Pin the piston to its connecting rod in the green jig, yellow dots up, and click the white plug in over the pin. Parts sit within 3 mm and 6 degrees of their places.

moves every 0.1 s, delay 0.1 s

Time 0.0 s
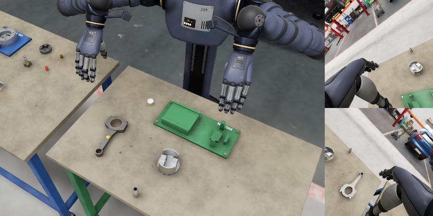C552 R446701453500600500470500405096t515488623i521606624m504606625r487607622l472604602e409693532 L549686410500600500530500595096t515512623i521394624m504394625r487393622l472396602e625676452

hold
B500500494
B500500480
R499500501 B500500462
R497500502 L497499501 B500500448
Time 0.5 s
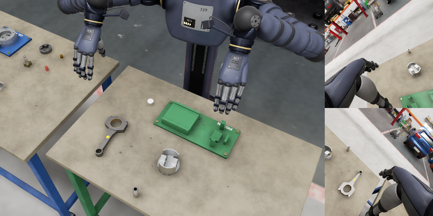C552 R442701457500600500466500406096t515488623i521606624m504606625r487607622l472604602e408693535 L543687410500600500534500594096t515512623i521394624m504394625r487393622l472396602e622676450

L496499501 B500500441
B500500443
B500500451
B500500466
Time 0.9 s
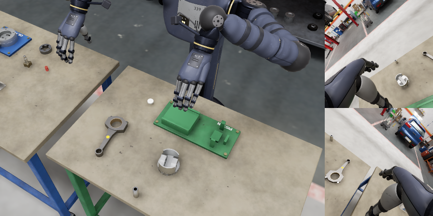C552 R425702477500600500450500413096t515488623i521606624m504606625r487607622l472604602e406693559 L516686413500600500550500587096t515512623i521394624m504394625r487393622l472396602e602676438

B500500484
R502500498 L503500499
hold
hold
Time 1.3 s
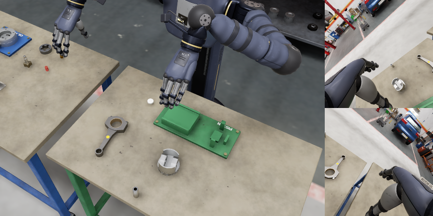C552 R422701482500600500446500416096t515488623i521606624m504606625r487607622l472604602e406693568 L510686414500600500554500584096t515512623i521394624m504394625r487393622l472396602e595676435

hold
hold
hold
Li501500500r500505501
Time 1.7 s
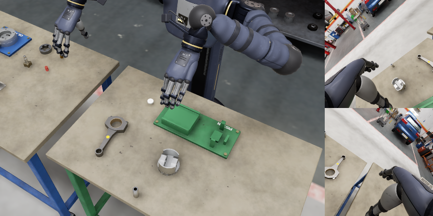C552 R422702482500600500446500416096t515488623i521606624m504606625r487607622l472604602e406693567 L510686414500600500554500584096t515512623i521394624m504394625r487393622l472396602e595676435

Lm501500500r500528499l501515506
Li502500500m502500500r501560478l505546502
Lr502558452l507563477
Lr504534448l506547454
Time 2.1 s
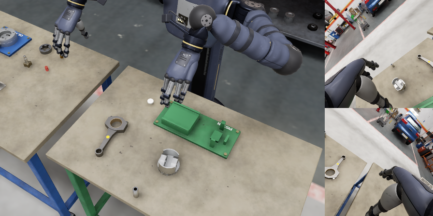C552 R422701482500600500446500416096t515488623i521606624m504606625r487607622l472604602e406693567 L510686414500600500554500584096t515512623i523395624m506394625r488452600l475443603e595676435

Ll503518458
Ll500500480
Lr500499497l501500496
L500502500500500499500l501500498
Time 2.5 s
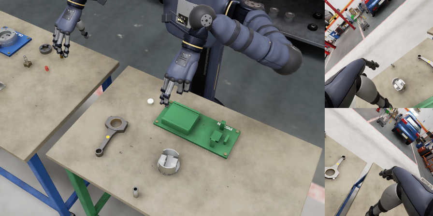C552 R422701482500600500446500416096t515488623i521606624m504606625r487607622l472604602e406693567 L510686414500600500554500584096t515512623i523394624m506394625r490460567l478461562e595676435

L499508498499499498500r500500499
L498516496497498496500
L498525494495497493500l500500499
L497534492494496490500
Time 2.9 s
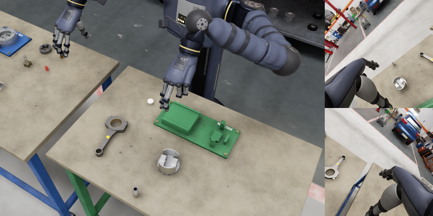C552 R422701482500600500446500416096t515488623i521606624m504606625r487607622l472604602e406693567 L510691412505600497552500585096t515512623i523394624m506394625r490460566l479461561e594677435

L495542490494496488500
L494547489493495486500
L495549489492495485500e480510497
L495549489493495486500e478509498
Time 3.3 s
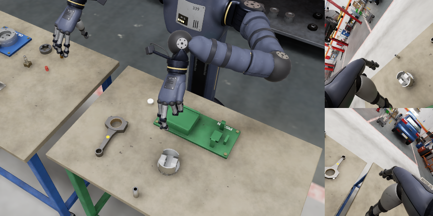C552 R422701482500600500446500416096t515488623i521606624m504606625r487607622l472604602e406693567 L508711408525596488546499589096t515512623i523394624m506394625r490460566l479461560e588681433

L495549488493495486500
L495550488493495485500
L495549488494495485500
L495546489494495487500
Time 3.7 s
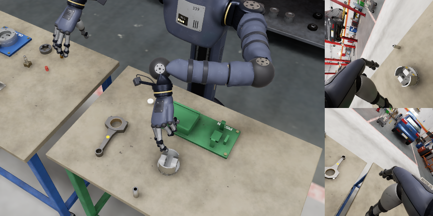C552 R422701482500600500446500416096t515488623i521606624m504606625r487607622l472604602e406693567 L507732402547586481538499592096t515512623i523394624m506394625r490460566l479461560e577687433

L496539491495496489500
L497530493496497491500e477511504
L498521495497498493500
L499512497498499496500
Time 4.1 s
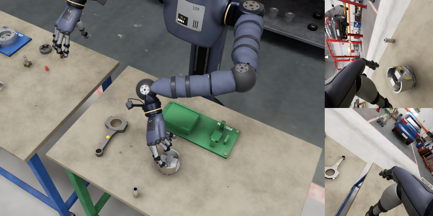C552 R422701482500600500446500416096t515488623i521606624m504606625r487607622l472604602e406693567 L506749398562575479532500595096t515512623i523394624m506394625r490460566l479461560e563695434

L500505499
L500501500
hold
hold
L500506500
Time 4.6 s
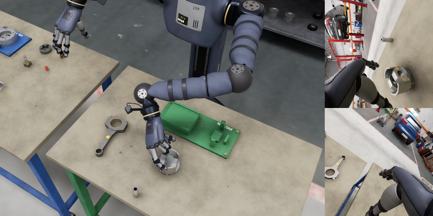C552 R422701482500600500446500416096t515488623i521606624m504606625r487607622l472604602e406693567 L506750397563574479532500595096t515512623i523394624m506394625r490460566l479461560e562696435

L500512500
L500518500
L501521500
L500522500
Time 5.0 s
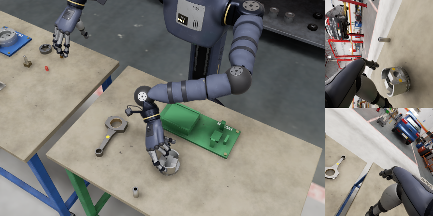C552 R422701482500600500446500416096t515488623i521606624m504606625r487607622l472604602e406693567 L506756397563574479532500595096t515512623i523394624m506394625r490460566l479461560e561701435

L500521500
L500517501
L500513501
L500507500
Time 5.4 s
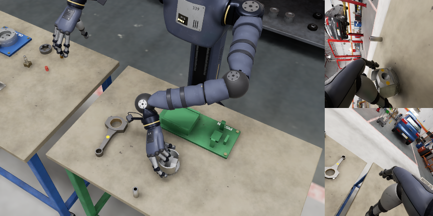C552 R422701482500600500446500416096t515488623i521606624m504606625r487607622l472604602e406693567 L506764398563574479532500595096t515512623i523394624m506394625r490460566l479461560e561704436

hold
hold
Lt500496501i501507501m500504500
Li501508501m500505500
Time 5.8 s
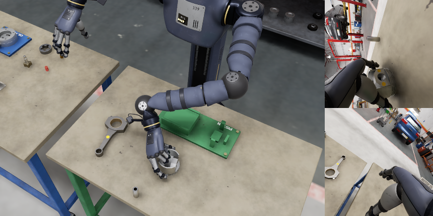C552 R422701482500600500446500416096t515488623i521606624m504606625r487607622l472604602e406693567 L506766398563574478532500595096t515512623i523395624m506394625r490460566l479461560e560705436

Lt500496501i500507501m500505500
Lt500493501i500505500m500505500
Li500505500m500505500
Lt500495500i500504500m500505500
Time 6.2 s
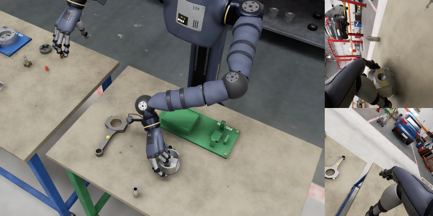C552 R422701482500600500446500416096t515488623i521606624m504606625r487607622l472604602e406693567 L506766398563574478532500595087t515505625i524405626m506401625r490460566l479461560e560705436

Lt500497500i500504500m500505500
Lt500497500i500505500m500505500
Lt500496500i500501500m500505500
Li500499500m500505500
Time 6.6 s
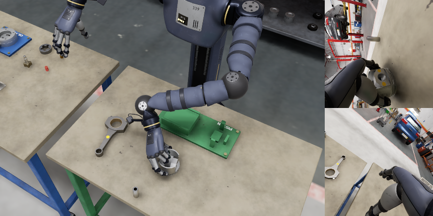C552 R422701482500600500446500416096t515488623i521606624m504606625r487607622l472604602e406693567 L506766397563574478532500595078t515501625i524409625m506407625r490460566l479461560e560705436

Lt500501500m501505500
Lt500493501i500505501m500503500l500500499
Lt500477500i499513500m500511499r500499498l500500498
Lt502460496i499520499m500518497r500500497l501500497
Lt502457494i498521499m500520497r500500497
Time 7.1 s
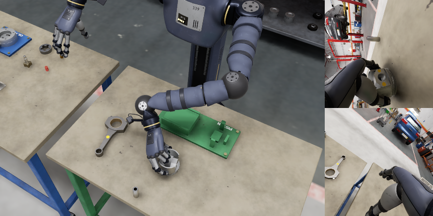C552 R422701482500600500446500416096t515488623i521606624m504606625r487607622l472604602e406693567 L506766398563574479532500595074t515499625i524410626m506410625r490460565l478461559e560705436

Li498521499m500520497r500500497l501499497
Lr500500497
Lr500500497l501500498
Lr500500497l500500498
L500499500
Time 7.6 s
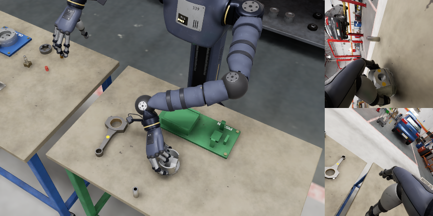C552 R422701482500600500446500416096t515488623i521606624m504606625r487607622l472604602e406693567 L506766398563574479532500595073t515498625i524410626m506410625r490460560l479461555e560705436

L500493500r500499497l500500498
L501486500501500501500e504490498
L502483501502502505500m499521497l500499498e513487495
L503483502504505509500e525490494
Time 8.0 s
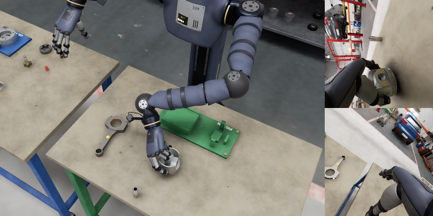C552 R422702482500600500446500416096t515488623i521606624m504606625r487607622l472604602e406692567 L506763397562576479532499595073t516497625i524410626m506410625r490459557l479461553e561704435

L506486503505507512500r499499499e534492493
L507490502506508515500e538493494
L508493503507508515500i499522499r500499499l500499499
L506491502507508515500
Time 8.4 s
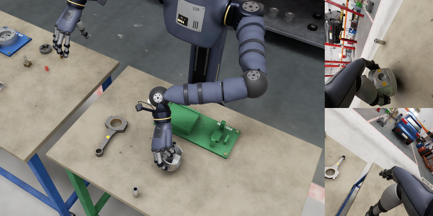C552 R422701482500600500446500416096t515488623i521606624m504606625r487607622l472604602e406693567 L508758398544588480543499590072t516498625i524410626m505410625r490458557l478460552e575700432

L507494503508508514500
L507493502509508514500
L507494502509508514500
L507495502509508514500
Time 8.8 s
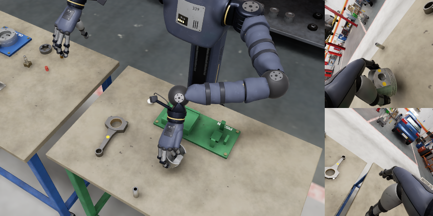C552 R422701482500600500446500416096t515488623i521606624m504606625r487607622l472604602e406693567 L510756400519598489556498583072t516498625i524410626m506410625r490458556l478459551e596701433

L507496502510508514500
L507496501510508514500
L507497501510508513500e524499507
L506497501511508512500
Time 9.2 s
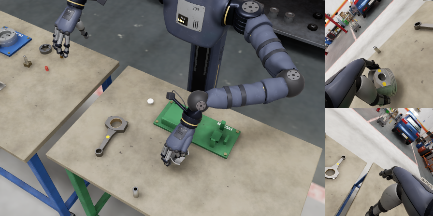C552 R422702482500600500446500416096t515488623i521606624m504606625r487607622l472604602e406693567 L512755401500600502565499576072t516498625i524410626m506410625r490458556l478459551e606702435

L506497501511507512500
L506498501512507512500
L506499501512508512500
L506500500512508511500
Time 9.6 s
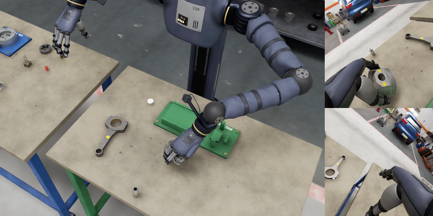C552 R422701482500600500446500416096t515488623i521606624m504606625r487607622l472604602e406693567 L514755402484597520574498568072t515498625i524410626m505410625r490458556l478459551e614703438

L506501500513508511500
L506501500513508511500
L506501501513508510500
L505502502514508509500
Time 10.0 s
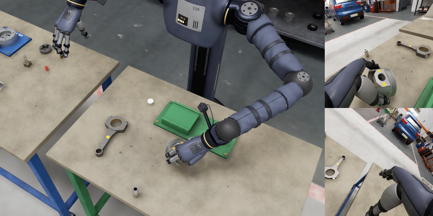C552 R422701482500600500446500416096t515488623i521606624m504606625r487607622l472604602e406693567 L516756402473587541582499558072t514498625i524410626m505410625r490458556l478459551e616708440

L504503501514508509500
L504503501514508509500
L505503501514508508500
L504504501514508507500
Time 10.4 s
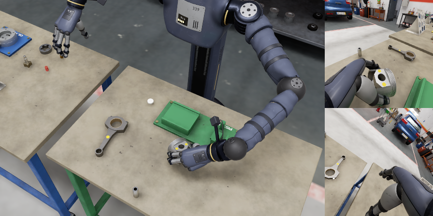C552 R422702482500600500446500416096t515488623i521606624m504606625r487607622l472604602e406693567 L518757404468570564589499545072t514498625i524410626m505410625r490458556l478459551e610716439

L503508502512507506500
L502511502509505505500
L502513501505503503500
L501512500
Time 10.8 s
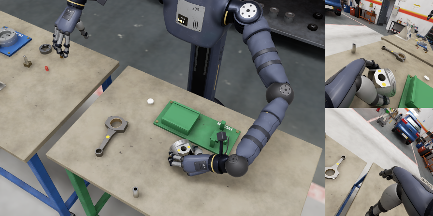C552 R422702482500600500446500416096t515488623i521606624m504606625r487607622l472604602e406693567 L519761404469558575592500538072t513498625i524410626m505410625r490458556l478459551e604721439

L500507500
L500501501t505458494r499499500
hold
hold
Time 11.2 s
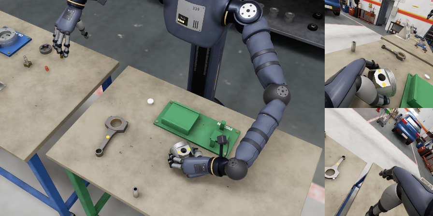C552 R422701482500600500446500416096t515488623i521606624m504606625r487607622l472604602e406693567 L519763404469557576593500538072t514498625i524410626m505410625r490457556l478459551e602723439

L500502501t503468497i498516499m500516498
Lt501489500i499505500m500505499
L500501501t499501500i500499500m500499500
Lt499502500i500498500m500498500
